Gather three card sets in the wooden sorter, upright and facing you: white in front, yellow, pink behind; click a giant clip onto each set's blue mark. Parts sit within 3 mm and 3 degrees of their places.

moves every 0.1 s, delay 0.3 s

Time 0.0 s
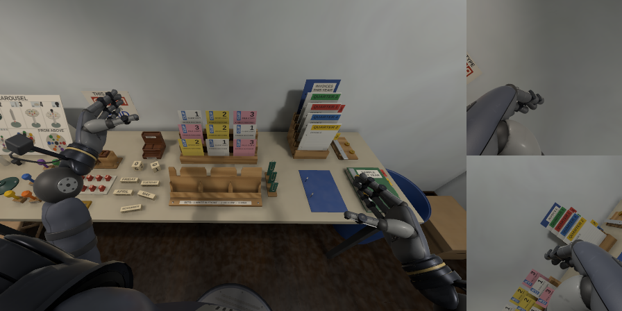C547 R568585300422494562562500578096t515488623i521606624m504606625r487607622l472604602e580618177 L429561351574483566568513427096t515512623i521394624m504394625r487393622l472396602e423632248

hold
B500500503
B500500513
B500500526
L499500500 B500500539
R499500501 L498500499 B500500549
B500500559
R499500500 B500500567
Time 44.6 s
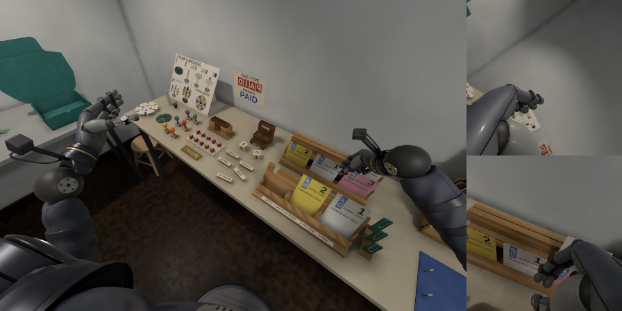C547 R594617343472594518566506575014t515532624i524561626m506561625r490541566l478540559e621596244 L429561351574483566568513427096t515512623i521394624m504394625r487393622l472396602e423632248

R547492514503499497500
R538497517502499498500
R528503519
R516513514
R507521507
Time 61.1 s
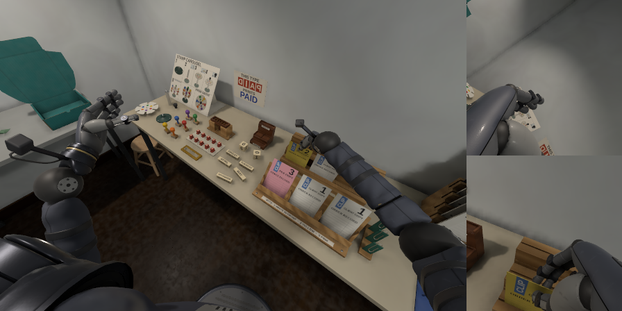C547 R574633386476592531563491577003t515537624i524556626m506555625r490540566l478539560e599595276 L429561351574483566568513427096t515512623i521394624m504394625r487393622l472396602e423632248

R499482499t500506497i499498498m500498498r500501498l500501498
R499468499r500500497l501500497
R498458497t501507498i499497499m500497499
R495453493499500501500t501506499r500500497l501500497
R490453488497500501500r500500497e508481505
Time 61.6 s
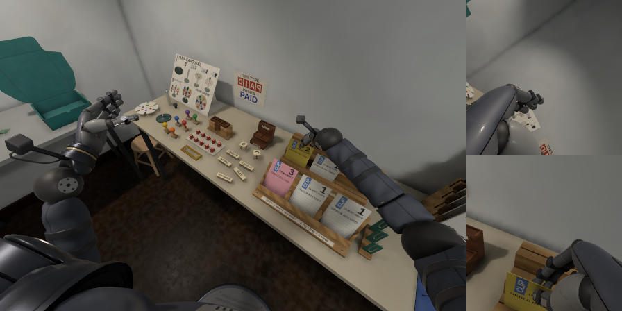C547 R573628386476592531563491577000t515539624i524553625m507552625r490540565l478539559e599594277 L429561351574483566568513427096t515512623i521394624m504394625r487393622l472396602e423632248

R485454482496500502500l500501498e507480506
R481457478495500504500
R477464472492500506500m499496498r500501498l500501499
R473473468490499507500
R471485467489499508500
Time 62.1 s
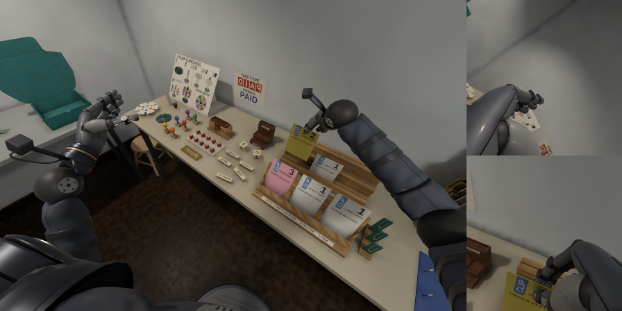C547 R568603380473592527564496577000t515540624i524553625m507552625r490540561l479540555e603586279 L429561351574483566568513427096t515512623i521394624m504394625r487393622l472396602e423632248

R472496469488500508500
R479501476490500506500
R487502485494500504500
R494501493497500503500
hold
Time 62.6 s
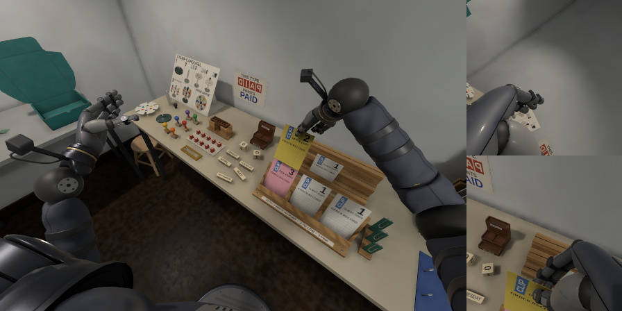C547 R555594364462592513563515576000t515540624i524553625m506552625r490541559l479541554e602583282 L429561351574483566568513427096t515512623i521394624m504394625r487393622l472396602e423632248

hold
hold
R502508502500499500500e503500498
R504517504
R507530505501498501500
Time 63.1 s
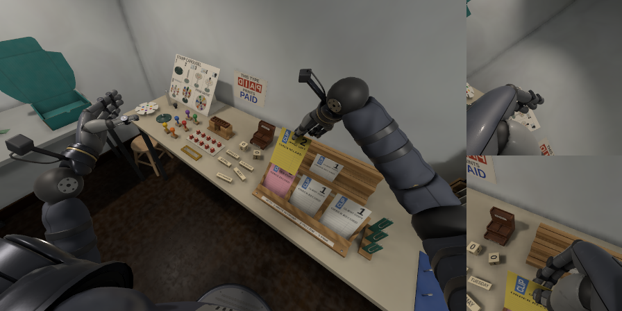C547 R551594360458591508562522575000t515540624i524553625m506552625r490541559l479541554e601584282 L429561351574483566568513427096t515512623i521394624m504394625r487393622l472396602e423632248

R506539504502498501500
R499543496503498499500
R490540487504499497500
R485537482505500496500
R485534482505500496500
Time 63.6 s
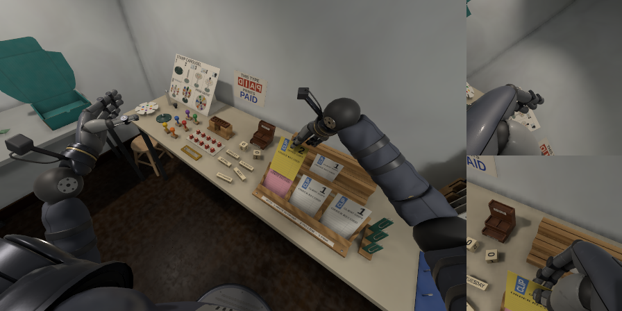C547 R553608362458590508560521577000t515540624i524553625m506552625r490541559l479541554e602589278 L429561351574483566568513427096t515512623i521394624m504394625r487393622l472396602e423632248

R489528486504500497500e500513488
R493521490503500498500
R494515493502500498500
R495512494t500506498m500497499r500501499l500500499
R497506497
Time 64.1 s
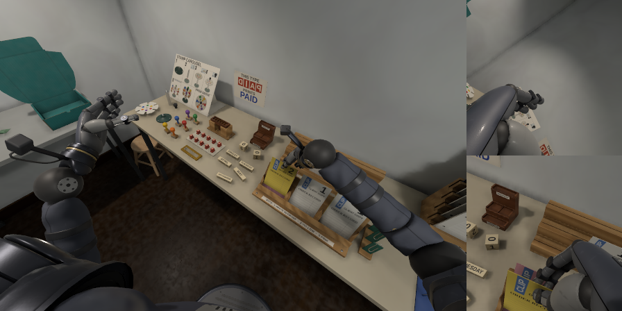C547 R548625355463592514560512579000t515540624i524553625m506552625r490541559l479541554e603600269 L429561351574483566568513427096t515512623i521394624m504394625r487393622l472396602e423632248

R499502499
hold
hold
R501501501t500503499i500499500m500498499
R502501502t500500501i500501500m500499500
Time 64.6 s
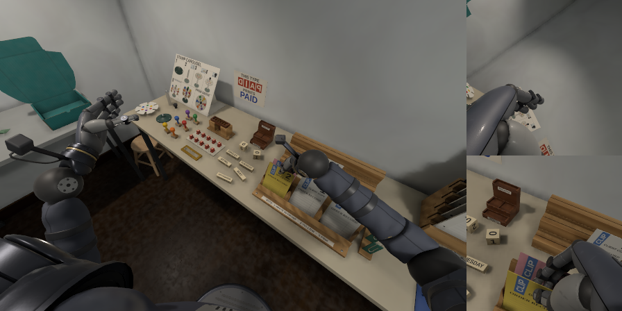C547 R546630352465592516561509579000t515540624i524553625m506552626r490542558l478541553e602602267 L429561351574483566568513427096t515512623i521394624m504394625r487393622l472396602e423632248

R503500502t500498500i500501500m500502500
R503500502t500497500i500503500m500503500
R502498502t500496499i500504500m500505500
R502495502t500494500i500507500m500508500r500500502l500500502
R503489504t500496500l500500503
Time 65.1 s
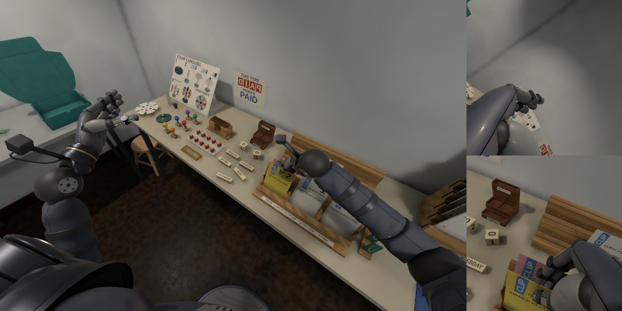C547 R546630353465592516561510579000t515538625i524554625m507553626r490542558l478541553e602602267 L429561351574483566568513427096t515512623i521394624m504394625r487393622l472396602e423632248

R507484506l500500503
R517481511501500499500t500499500r500500502
R530483513502501498500l500500502
R543489511504501497500r500500502
R551498505504501496500r500500502e525490481
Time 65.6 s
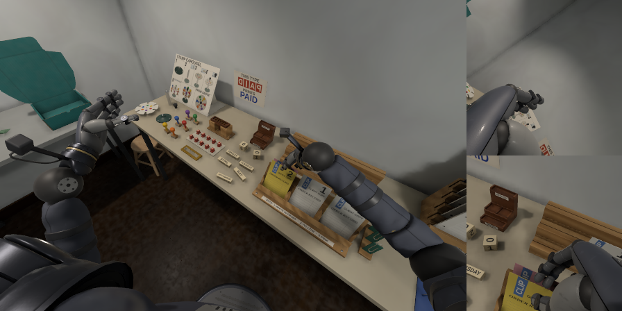C547 R548626355465592516561510579014t515533625i524561625m507561626r490542560l478540556e603600268 L429561351574483566568513427096t515512623i521394624m504394625r487393622l472396602e423632248

R554501502505501495500l501500501e525490478
R554501502505501495500r500500502e522492477
R553502504505501495500e518493479
R550503506504502495500l500499501e515493483
R542504511503501497500r500499501
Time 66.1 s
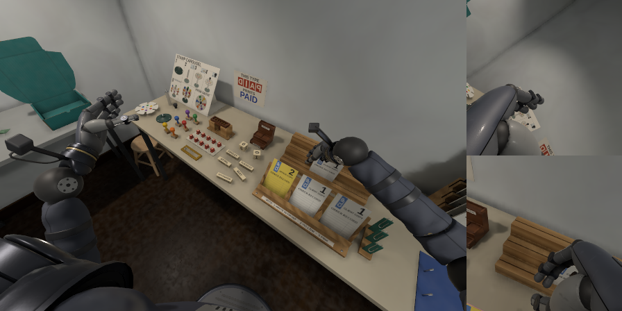C547 R571622360471593522562501578014t515532625i524561625m507562626r490541563l478540558e613594262 L429561351574483566568513427096t515512623i521394624m504394625r487393622l472396602e423632248

R532506516502501498500
R518514513r500499501
R507521507
R501523502
R500518500
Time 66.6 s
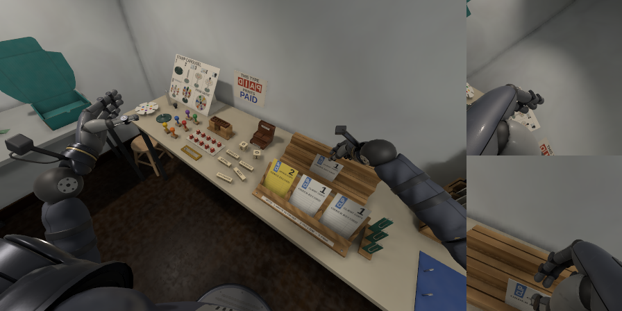C547 R597624365478593529563491577014t515532625i524561625m507562626r490541565l478539559e619591256 L429561351574483566568513427096t515512623i521394624m504394625r487393622l472396602e423632248

R500510499
R500503500
hold
hold
hold
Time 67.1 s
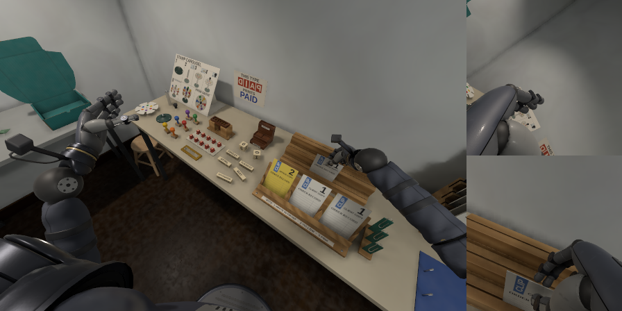C547 R598633366478593529564491577014t515532625i524561625m507562626r490540566l478539559e617595256 L429561351574483566568513427096t515512623i521394624m504394625r487393622l472396602e423632248

hold
R500500500t500506500i500495500m500494500
hold
Ri500494500m500494500
Rt500505500i500494500m500494500
Rt500505500i500494500m500494500
Ri500496500m500498500
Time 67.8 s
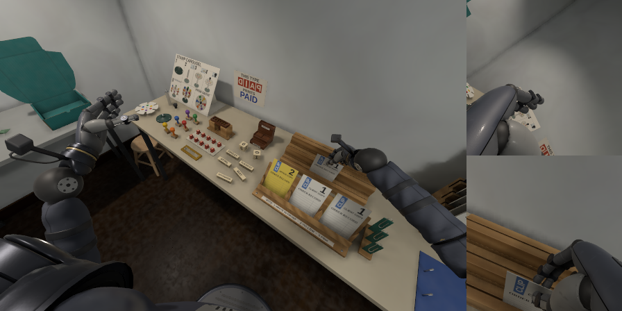C547 R598633367478593529564491577005t515537625i524557626m507557626r490540566l478539559e617595256 L429561351574483566568513427096t515512623i521394624m504394625r487393622l472396602e423632248

R500496500t500505498i499498499m499498498
R500488499t501506497i499498498m499498498r500500497l501500498
R499475499t501508497i499495498m499494498
R499463499l501500497e507484504
R495456497499500501500m500495498r500500497e508481506
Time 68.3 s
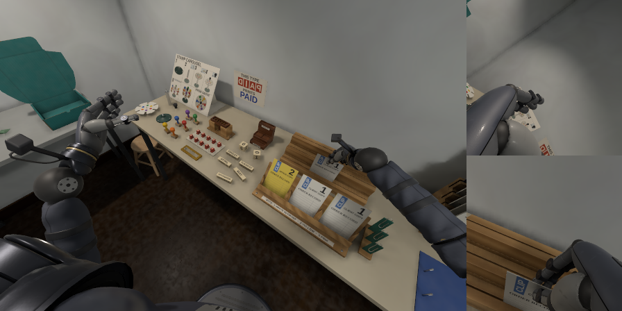C547 R598632366478593529564491577000t515540625i524553626m506553626r490540566l478539559e617595256 L429561351574483566568513427096t515512623i521394624m504394625r487393622l472396602e423632248

R488453494498500502500i499496499m500496498l500500498
R479455492497499502500
R473456490497499503500r499501498l500501498
R467461490496500504500
R462467491494500505500
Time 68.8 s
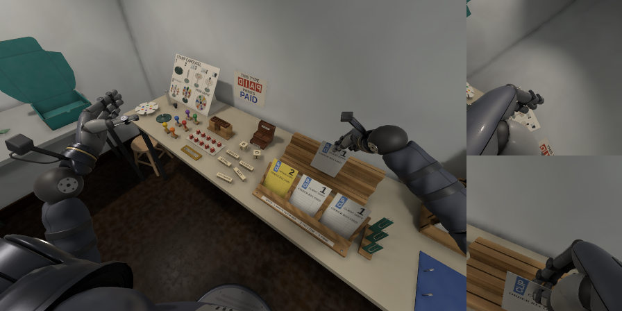C547 R594611364477593528564493577000t515539625i524552626m506552626r490540561l479539555e620587258 L429561351574483566568513427096t515512623i521394624m504394625r487393622l472396602e423632248

R456477494493500506500
R452489498492500507500e480493528
R450497501492500507500
R451500501492500507500
R459501501493499506500
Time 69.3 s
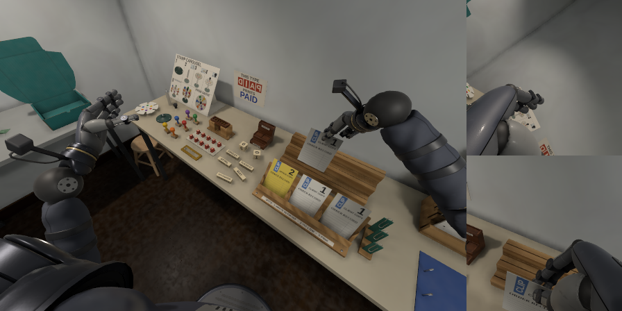C547 R573594360468593519564506577000t515539625i524552626m506552626r490541559l479541554e615582269 L429561351574483566568513427096t515512623i521394624m504394625r487393622l472396602e423632248

R472501501495499504500
R485500500
R494500500499500501500
hold
hold
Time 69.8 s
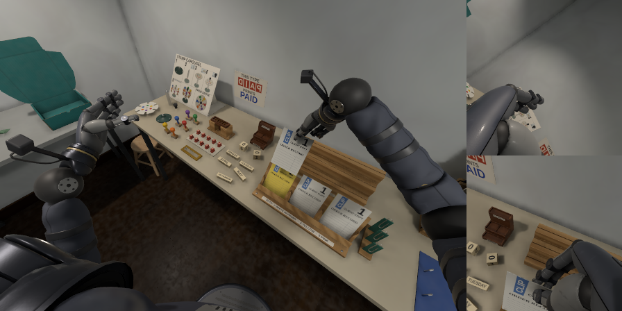C547 R552594360459591507562522575000t515539625i524552626m506552626r490541559l479541554e604581281 L429562351574483566568513427096t515512623i521394624m504394625r487393622l472396602e423632247

hold
R503507502
R505517504
R506530505501501499500
R505539503502501498500
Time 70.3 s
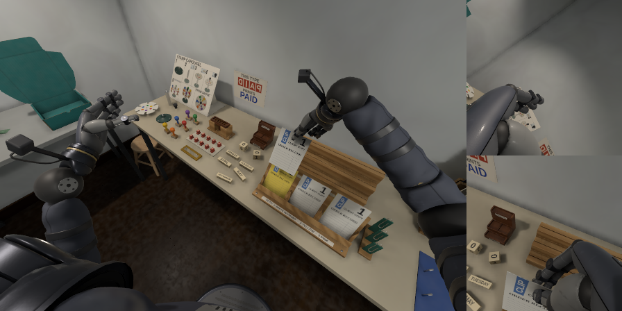C547 R551594360459591507562523575000t515539625i524552626m506552626r490541559l479541554e602581282 L429561351574483566568513427096t515512623i521394624m504394625r487393622l472396602e423632247

R498542495503500497500e504519486
R489540487505500496500e503520485
R485537483505500496500
R485534482505500497500
R489528486504500497500
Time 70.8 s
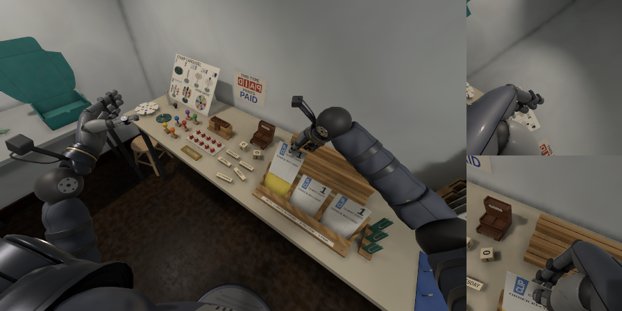C547 R553610361461592509563519575000t515539625i524552626m506552626r490541559l479541554e603589277 L429561351574483566568513427096t515512623i521394624m504394625r487393622l472396602e423632247

R492521490
R494515493501500499500
R495512494501500499500
R497507496501500499500
hold
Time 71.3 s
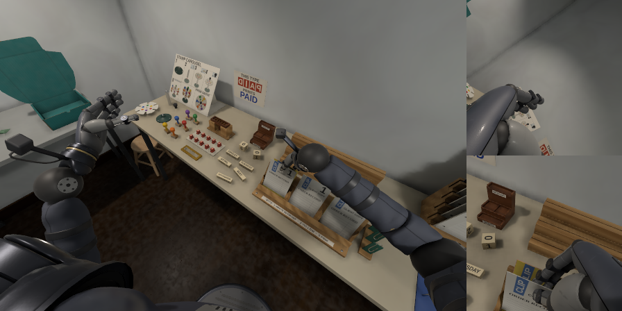C547 R546628353467593516564509577000t515539625i524552626m506552626r490541559l479541554e603598270 L429561351574483566568513427096t515512623i521394624m504394625r487393622l472396602e423632248

hold
hold
R502500502t500504499i499498499m500498499
R502500503t501500500i500499500m500499500
R502500503t500499500i500502500m500502500
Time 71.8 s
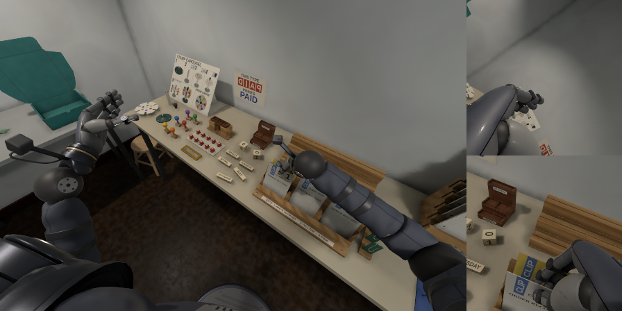C547 R545630352468593518564508577000t515539625i524552626m506552626r490541559l479541554e602600269 L429561351574483566568513427096t515512623i521394624m504394625r487393622l472396602e423632248

R502500502t500497500i500503500m500503500
R502498502t500496499i500506500m500504499
R502496502t500493500i500509500m500509500r500500502l500500501
R502492502t500496500i500507500m500507500l500499503
R503488503l501498503e503492504
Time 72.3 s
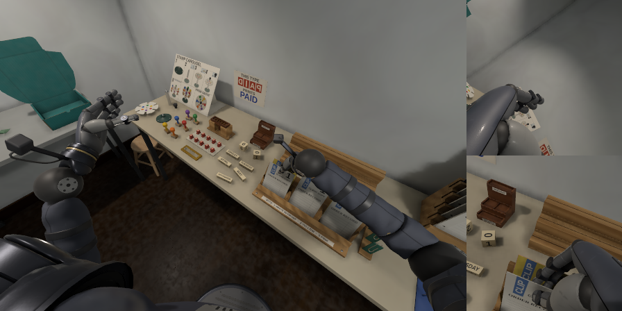C547 R546630353467593517564508577001t515537625i524553626m506553626r490541559l479541554e602600269 L429561351574483566568513427096t515512623i521394624m504394625r487393622l472396602e423632248

R506482507r500500502l501499503e504489506
R509479510r500500502l501499502e503488508
R508482510r500500502l500500502
R506487507r500500502
R503494503r500500502l500500501
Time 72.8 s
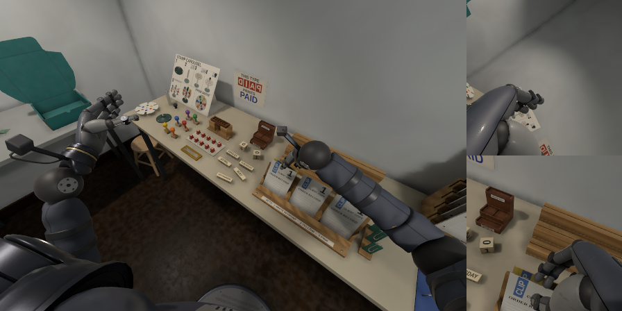C547 R548625355468593517564508577015t515532625i524562626m506561626r490541562l479539557e603597271 L429561351574483566568513427096t515512623i521394624m504394625r487393622l472396602e423632248

Ri500499500r500500502
hold
R500500500
Ri500501500
Rt500495501i500507501m499497497
Rt499482502i498521502m499486485
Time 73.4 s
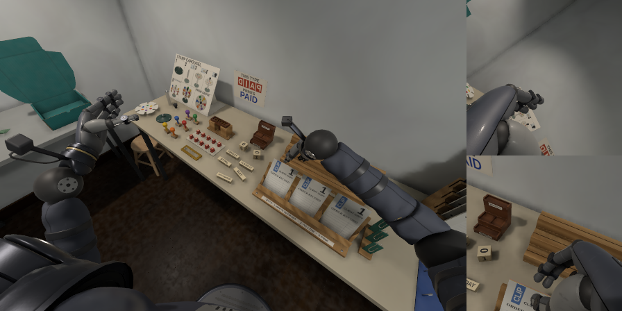C547 R551619358468593517564508577014t515532625i524561626m506561626r490541566l478539559e604594273 L429561351574483566568513427096t515512623i521394624m504394625r487393622l472396602e423632248

Rt499467501i497534501m499480466
Rt500462497i494536497m500486457
Rt501472496i495524495
Ri494511496m501501484
hold
Rm500501496
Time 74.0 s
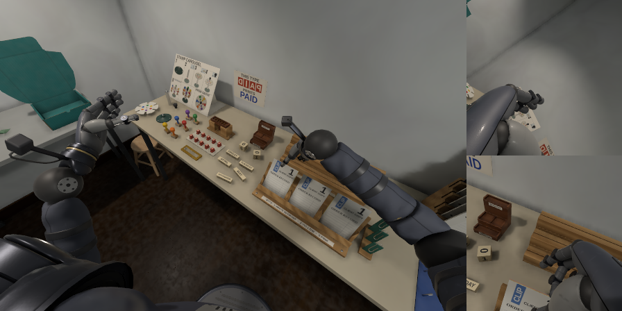C547 R550619358468593517564508577042t514509627i522589628m505543601r490541566l478539559e604594273 L429561351574483566568513427096t515512623i521394624m504394625r487393622l472396602e423632248

Rt500499500
hold
hold
hold
R508500495t500504501i500496500
